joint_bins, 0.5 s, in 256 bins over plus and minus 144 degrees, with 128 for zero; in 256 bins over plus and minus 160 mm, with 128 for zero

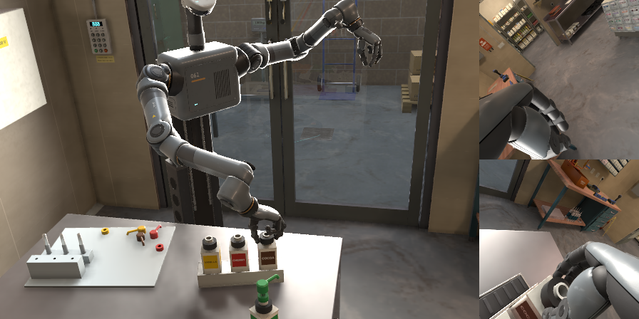R joints 56 33 -41 49 92 -71 -68, 682 -183 1027, -1 1 -100, 20 98 0, 42, tips 17 17 124, 26 75 125, 6 76 124, -13 40 66. L joints -25 81 54 118 74 -91 37, 427 538 1379, 0 0 -100, -90 -44 0, 5, tips 17 -36 124, 24 -57 125, 6 -57 125, -13 -40 67. Torso joints 855. Base. Camera 1710 -929 1906, -76 49 -43, 57 82 -7

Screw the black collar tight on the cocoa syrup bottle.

121 134 127 145 118 139 154 64 129 138 126 127 122 127 128 123 127 128 128 127 128 128 128 128 128 128 128 13 128 128 128 128 128 128 128 128 128 128 128 128 128 128 128 128
